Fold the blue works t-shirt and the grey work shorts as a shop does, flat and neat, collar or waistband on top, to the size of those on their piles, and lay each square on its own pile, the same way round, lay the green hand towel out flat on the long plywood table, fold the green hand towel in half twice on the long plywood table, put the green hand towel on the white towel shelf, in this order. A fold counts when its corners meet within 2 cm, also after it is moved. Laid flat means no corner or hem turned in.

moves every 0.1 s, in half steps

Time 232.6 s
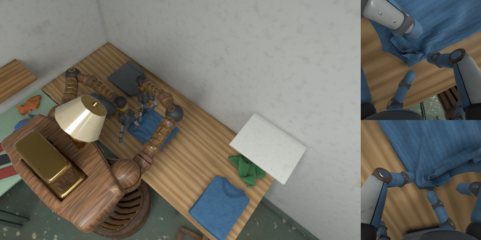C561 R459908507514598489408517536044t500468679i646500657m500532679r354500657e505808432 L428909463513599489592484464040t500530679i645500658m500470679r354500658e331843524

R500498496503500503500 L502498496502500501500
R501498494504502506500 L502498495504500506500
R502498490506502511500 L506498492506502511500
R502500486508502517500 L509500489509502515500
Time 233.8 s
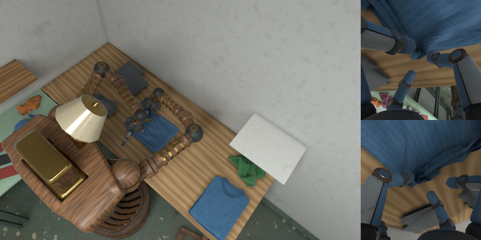C561 R459911502469594513414466537044t500468679i646500657m500532679r354500657e535821407 L432911458468594514586535462040t500530679i645500658m500470679r354500658e383825524

R502522495508502517500e519532478 L504518495508502517500e554498482
R501526498504502511500 L501526498505500509500
R498522499504500506500e507550490 L498522499503500503500
R498514499e507542490 L498512499
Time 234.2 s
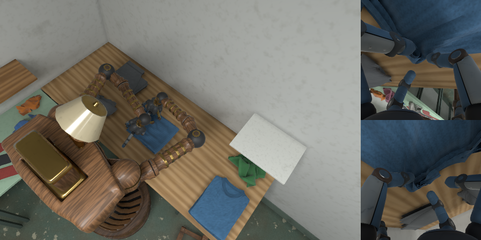C561 R459916501462591517417458536044t500468679i646500657m500532679r354500657e538829403 L432916459461591517583542463040t500530679i645500658m500470679r354500658e391826521

R501506498 L499504497500500500500
hold
hold
hold
hold
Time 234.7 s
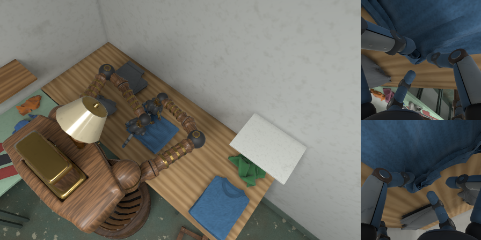C561 R459917502462591517417458536044t500468679i646500657m500532679r354500657e538830402 L432916458461591517583542463040t500530679i645500658m500470679r354500658e391827521

hold
hold
R496498498 L498500499
hold
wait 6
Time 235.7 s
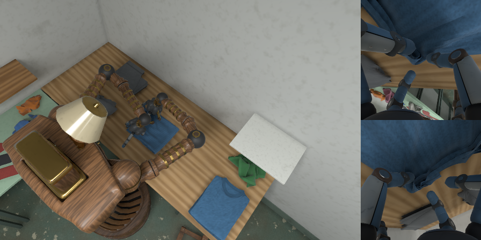C561 R459917502462591517417458536044t500468679i646500657m500532679r354500657e538830402 L432916459461591517583542463040t500530679i645500658m500470679r354500658e391827521

R497500501 L498498499e500490500
R495500502 L495498502e501478498
R491498505 L491500505e498470499
R488498508 L486500507e494474499
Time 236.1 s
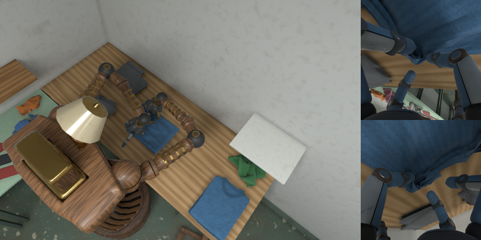C561 R458917502462591517417458536044t500468679i646500657m500532679r354500657e538830403 L431916459461591517583542463040t500530679i645500658m500470679r354500658e391823521

R484500512 L482500512e482482505
R480500515 L478500515e474492508
R479500517 L477500514e472500509
R479502517 L477502514
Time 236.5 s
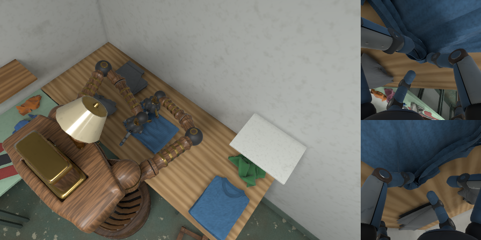C561 R454917506462591517417458536044t500468679i646500657m500532679r354500657e535831407 L426917462461591517583542463040t500530679i645500658m500470679r354500658e386820522

R479500517 L477502514
R482500516 L477502512
R482502516 L477504512
R482504516 L477504512
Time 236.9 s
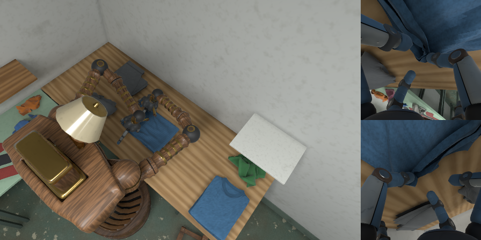C561 R450918510462591516417458536044t500468679i646500657m500532679r354500657e531831412 L421918466462591517583542463040t500530679i645500658m500470679r354500658e380820524

R484506517 L477506512
R484506517 L478506510
R487504514 L482506507
R490504509 L486504507
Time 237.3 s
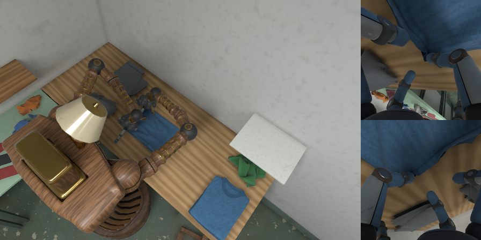C561 R446919514462591516417458536044t500468679i646500657m500532679r354500657e527833416 L416919468462591517583542463040t500530679i645500658m500470679r354500658e375819525

R494502504 L492502503
R497500503 L496500500
L496500498
hold
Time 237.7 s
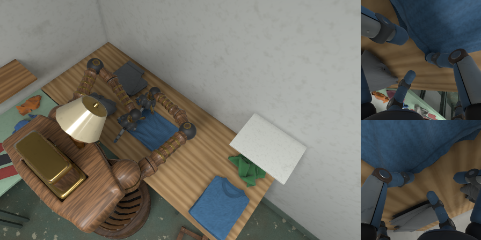C561 R445920515462591517417458536044t500468679i646500657m500532679r354500657e526833417 L415920469462591517583542463040t500530679i645500658m500470679r354500658e373819525

hold
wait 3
R502498496 L502498496
hold
hold
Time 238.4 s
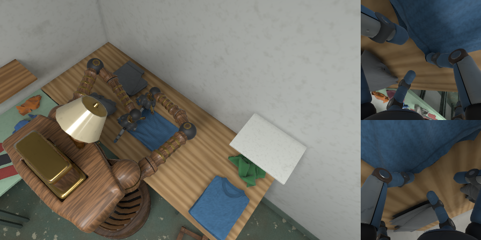C561 R446920515462591517417458536044t500468679i646500657m500532679r354500657e526833417 L415920469461591517583542463040t500530679i645500658m500470679r354500658e373819525

hold
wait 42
R499492497498500499500t500504500m500495500 L499494497499500497500t500498499m500503498
R499486497498500495500t500507497i499500502m500488495r502500501 L500488496498500495500t500494498i497500503m500509496r503500503
R498478499496500489500t500501500i501500500m500497499r501500500 L502478496496500489500t500498499i501500500m500504498r501500500
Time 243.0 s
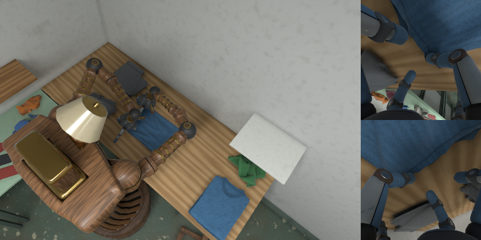C561 R446919515463592516416460537036t500472678i646500657m500527678r355500658e526831418 L415919469463592516584540463035t500527678i645500658m500473678r355500658e372819526

R497468497494500484500t500504498i499500501m500493497r501500501 L502470496494500484500t500495497i496500503m500509496r503500502
R502460490491502481500t500512495i495500504m500484492r504500504 L498460499491500481500t500490495i494500505m500514493r505500505
R509454480488502477500t500499500i499500500m500501500r499500500 L497456501490502478500i491500507m500514493r506500505
R518456464489502480500t500503499i501500499m500495498r503500503 L495458507491502481500i494500505m500508496r506500505
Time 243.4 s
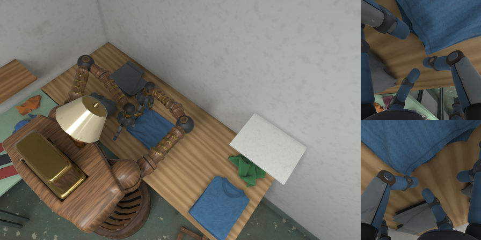C561 R447911513477597510412475540017t500479675i639500664m500516673r357500660e521819422 L416911469477597511588525460011t500518673i635500666m500487671r362500664e357814527

R526460450492504483500t500493504i509500492m500512506r497500497 L494462513491504485500t500510506i511500490m500485508r493500494
R535466435493504486500 L495466517493504486500i513500489r493500494
R542468424491504485500i505500496m500508504 L490468522493504486500t500509504i511500491r493500494
R546470415491504485500i503500497 L489472526493504486500m500495502r495500496
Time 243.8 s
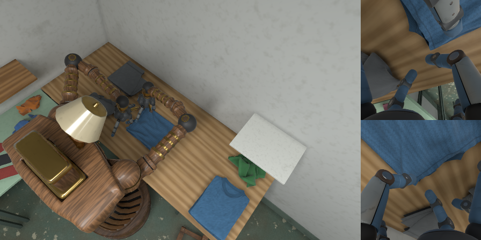C561 R455903500489599506411488544034t500473678i645500659m500527678r355500658e524807416 L414903473489599505589512456034t500527679i645500659m500474678r357500661e338811525

R547474412491504485500i501500499 L485474529493504486500
R543480421492502488500e525470458 L487480525494502489500
R535484435493502490500 L491486520495502491500r499500499
R525490454 L497490512498502495500
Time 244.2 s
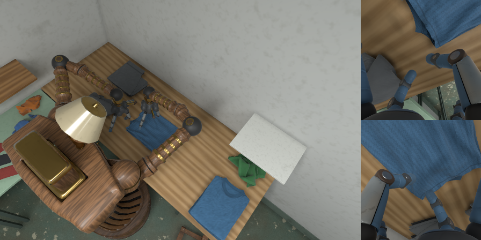C561 R465899483499600502411498546035t500473679i646500657m500527679r354500657e530798406 L412899479498600501589502454036t500528679i646500658m500472679r356500659e320812521

R514494473497500497500 L498494505499500497500
R506498485496500498500 L499496502
hold
hold
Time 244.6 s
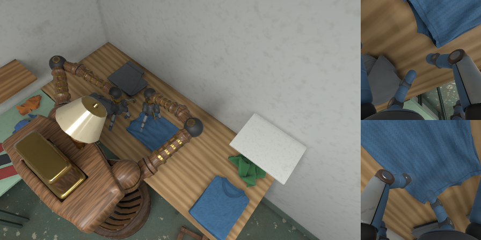C561 R467898480500600500411500546035t500473679i646500657m500527679r354500657e531796404 L412898480500600500589500454036t500528679i646500658m500472679r356500659e318812521

R501498498
hold
B498495497
B494486491
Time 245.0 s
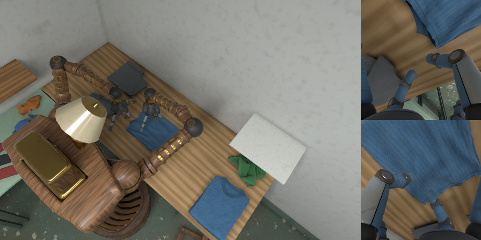C561 R468898479500600499412501547035t500473679i646500657m500527679r354500657e532796403 L413898479500600500588500453036t500528679i646500658m500472679r356500659e319812520

B490476484
B486467478
B482459472
L500498496 B478452468
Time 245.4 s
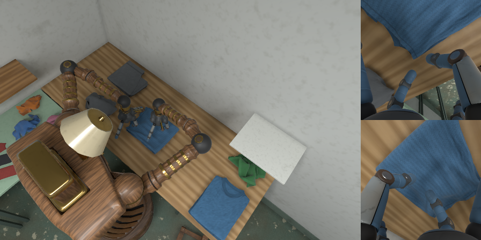C561 R485898456500600499416500554035t500473679i646500657m500527679r354500657e541796379 L430898461500600500584500447036t500528679i646500658m500472679r356500659e337812511

B476447464
B475444462
B474442460
B473441459
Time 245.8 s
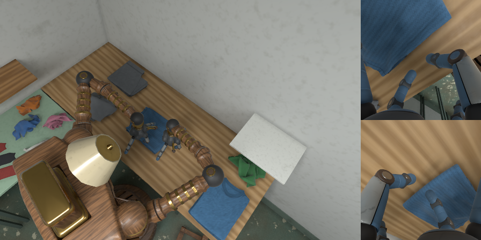C561 R507898418500600499423500563035t500473679i646500657m500527679r354500657e553796337 L453898429499600500578500437036t500528679i646500658m500472679r356500659e365812491

B473441459
B474444461
B476448464
B479453468
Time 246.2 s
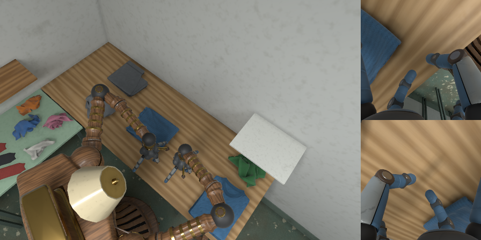C561 R524898379500600500430500572035t500473679i646500657m500527679r354500657e561796292 L471898396499600500570501428036t500528679i646500658m500472679r356500659e392812468

B482459472
B486467477
B490476484
B494486490
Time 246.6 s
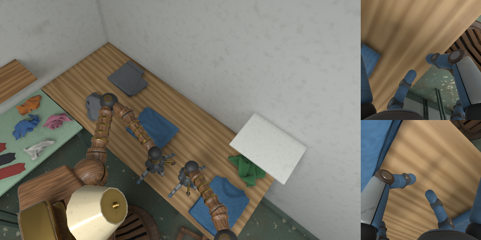C561 R531898357500600500435500576035t500473679i646500657m500527679r354500657e563796265 L480898378499600501565501424036t500528679i646500658m500472679r356500659e408812452

hold
hold
hold
hold
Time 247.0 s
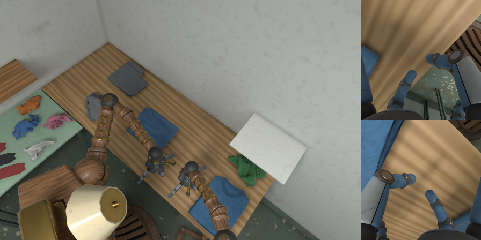C561 R531898358500600499435500576035t500473679i646500657m500527679r354500657e562796263 L480898378500600500565500424036t500528679i646500658m500472679r356500659e409812451

hold
hold
R499494497 L499494497
R498482499e500488504 L498482499e500486500
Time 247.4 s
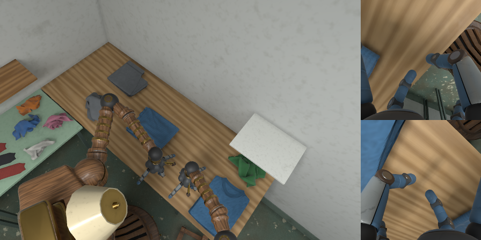C561 R531897357500600500435500576035t500473679i646500657m500527679r354500657e562796263 L480897378500600500565500424036t500528679i646500658m500472679r356500659e409812451

R498464499e501470503 L498464499e502468501
R499452497e501458503 L499452497e503456499
R500446496e500456500 L500446496e503454499
R500450496e500460500 L500452496e503458499
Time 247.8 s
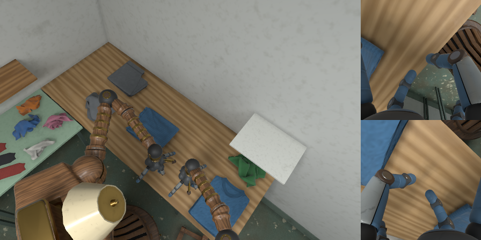C561 R531886357500600500435500576035t500473679i646500657m500527679r354500657e562787262 L480886378500600500565500424036t500528679i646500658m500472679r356500659e408802451

R499460497e501466503 L499460497e502464501
R499460497e501466503 L499460497e502464501
R499462497e501466503 L499462497e502466501
R499476497e502474505 L499476497e505474502
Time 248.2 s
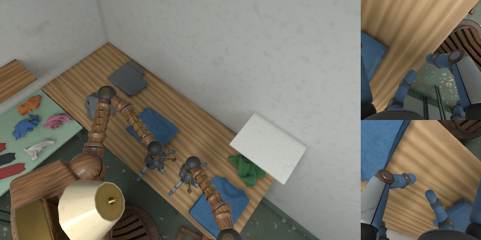C561 R531878357500600500435500576035t500473679i646500657m500527679r354500657e562778262 L480879378500600500565500424036t500528679i646500658m500472679r356500659e408793451

hold
L499498497
hold
hold
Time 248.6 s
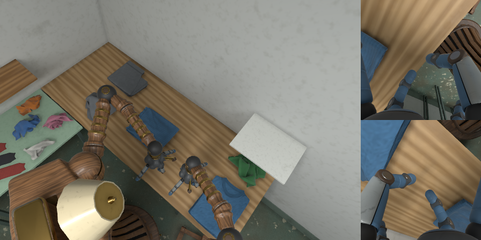C561 R531878357500600499435500576035t500473679i646500657m500527679r354500657e562776263 L480878378500600500565500424036t500528679i646500658m500472679r356500659e409792451

hold
R495498498 L499498506
R488500501500498500500 L498500519500498500500
R481502505502496501500 L497504538502496501500
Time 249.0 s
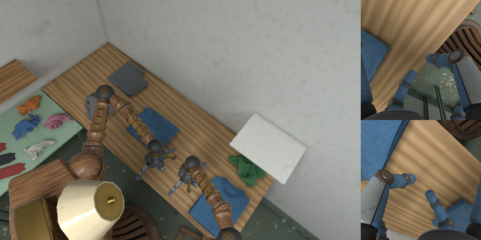C561 R530878358500600500435500576035t500473679i646500657m500527679r354500657e562776264 L480879381499600500565501424036t500528679i646500658m500472679r356500659e406792451

R470506509502494501500 L495506557502494501500
R460510511502494501500 L495508576502492501500
R452512514503492503500 L494512593502492501500
R448512519503490503500 L496514599504492502500
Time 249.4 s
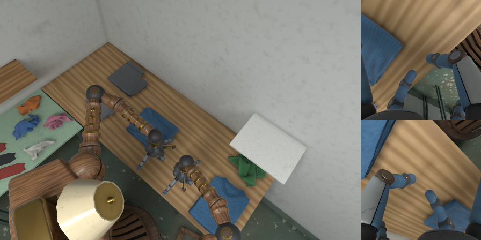C561 R520881361498600501430498572035t500473679i646500657m500527679r354500657e561778268 L479881400498600501570502428036t500528679i646500658m500472679r356500659e393793451

R450514520502492501500 L499514596504492502500
R451516522502492501500 L502514595504490502500
R452518525503490503500 L503514593504490502500
R453518527503490503500 L505516587505492502500
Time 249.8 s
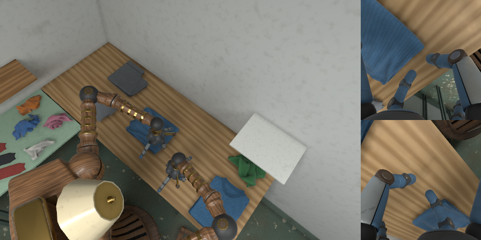C561 R509885367496600502426496567035t500473679i646500657m500527679r354500657e559781277 L479885422496600502574504433036t500528679i646500658m500472679r356500659e384794450

R453518532504492502500 L510520583505492502500
R453520536504492502500 L514522578504490502500
R456524542504492502500 L518522573504490502500
R456528546503492503500 L523524567504492502500e528526506
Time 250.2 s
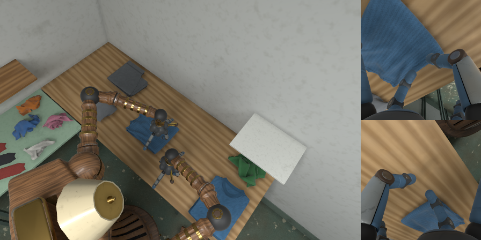C561 R499891376495600504422494562035t500473679i646500657m500527679r354500657e555786287 L482891440494600503579507439036t500528679i646500658m500472679r356500659e384797450

R458528551505490504500 L530528561505492502500
R459532558505490504500 L535532555505492502500
R461534564505492504500 L540532548505492502500
R462534566505492504500 L542534544505492502500
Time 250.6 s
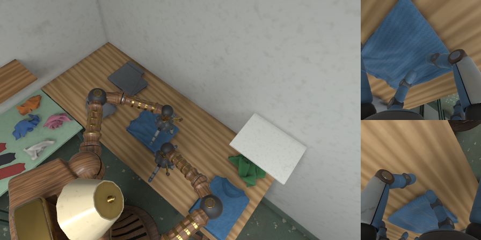C561 R490898390491599505418490556035t500473679i646500657m500527679r354500657e549795300 L490898453491599505582510444036t500528679i646500658m500472679r356500659e393802452

R462536571505492504500 L545536542505492502500
R463538575505492502500 L549538537505492504500
R465540579505492502500 L553538534505492504500
R466540581505492504500 L554540530505492502500
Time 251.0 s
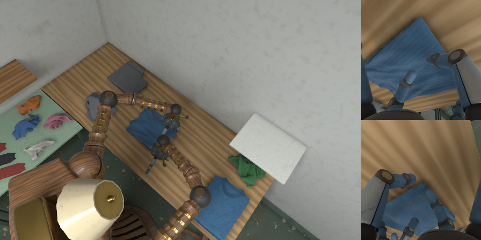C561 R482908408487599506415486550035t500473679i646500657m500527679r354500657e538805313 L501908462487599506585515450036t500528679i646500658m500472679r356500659e408807452

R466540581505494504500 L555540529505492502500
R469534570505494502500 L547532523504494502500
R471524555505494502500 L540524513503494499500
R469514537504490500500r501506501 L535514500504492500500r497506498
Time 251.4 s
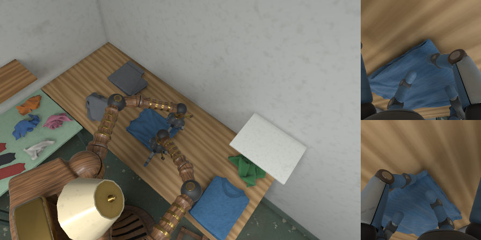C561 R478915422484598508417482552035t500473679i646500657m500527679r354488656e528815322 L508916470486599507585516450036t500528679i646500658m500472679r359487661e418813451

R470504524503484499500r501510502 L530504491r496511497
R473498512r501513502 Lr495515496
R475496507r502516503 L519496482503482503500r494518495
Rr502517502 Lr492519494
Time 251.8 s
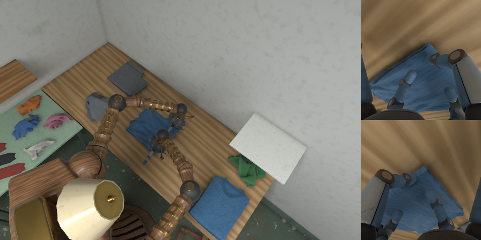C561 R478916424483598511419479554035t500473679i646500657m500527679r353487656e527817323 L509917470488599508583515447036t500528679i646500658m500472679r362485663e419814451

Rr502519502 Lr490521492
Rt500497500m500503500r501520501 Lt500503500m500497500r488521490
R475498502496476494500r501521502 L517492481502482505500r489521490
R475498502496480494500m500503500r501522501 L520492480501484507500r490521490
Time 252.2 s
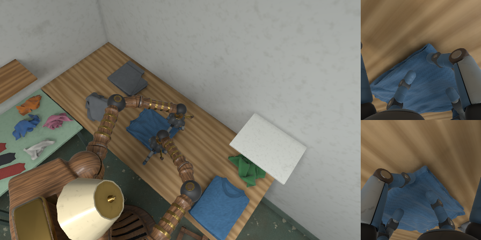C561 R477916424483598512419479555040t500470679i646500657m500530679r355491658e528816322 L509917471489599509582514445041t500530679i646500658m500470679r357492659e418814451

R478498501494486493500t500499500r500522499 L518492479503486508500r491520491
R479496502493490495500r499521498 L517494477503492508500r492519492
R481496503493496495500r500520498 L517496477504500506500r493520493
R486498503493502495500r500519498 L515498476504506506500r494518492
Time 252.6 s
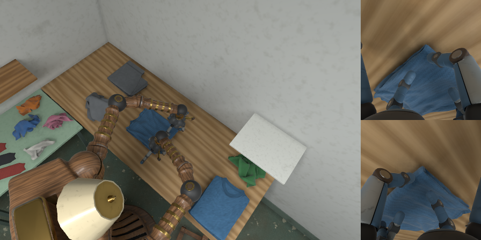C561 R476917423485598513426480565042t500469679i646500657m500531679r355505658e528815322 L511917470489599510575515435042t500531679i646500658m500469679r352505655e419814451

R491498500496506494500r501515500 L511498479504510506500r494514492
R494496499496510494500r501510500 L509500480503512503500r494511493
R496496498495510496500r500504499 L505498483504510502500r494506493
R498498499496508498500r499500499 L501496487504508502500r496502496
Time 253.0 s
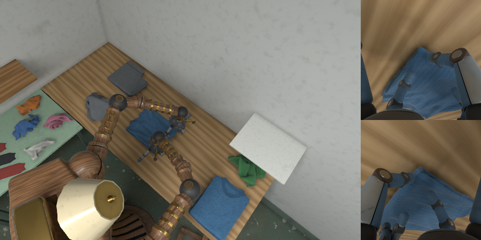C561 R475917423488598514435482574042t500469679i646500657m500531679r356515658e526813323 L512917467489599512565516426042t500531679i646500658m500469679r348516650e421813451

R501498498498504499500r498497498 L500496491504506502500r497498498e512512499
R502498496498502499500r498492499 L500498496502502501500r503493505e507514499
R502496496498502499500r499489500 L499498497500500500500r507489509e507508499
Lr507490508
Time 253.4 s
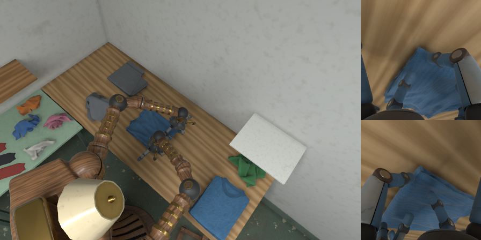C561 R476917424489598514438482576042t500469679i646500657m500531679r354505657e526814324 L512917467489599513563517424042t500531679i646500658m500469679r351507654e421814451

Rr500493501 Lr504491504
hold
hold
R500500496 L502500496
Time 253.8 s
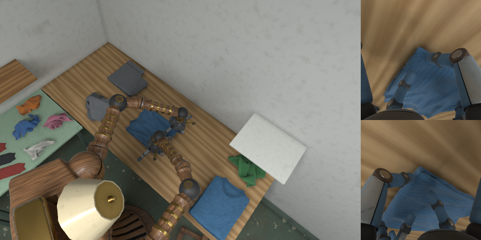C561 R476917423489598513437483576042t500469679i646500657m500531679r354500657e526814324 L512917467489599513563517424042t500531679i646500658m500469679r354500657e421814451

R502504496499500497500 L502502496
R503510497497498497500 L503508497497500497500
R503514499495498496500 L503514497495500496500
R503522499495500496500 L501522498495500496500
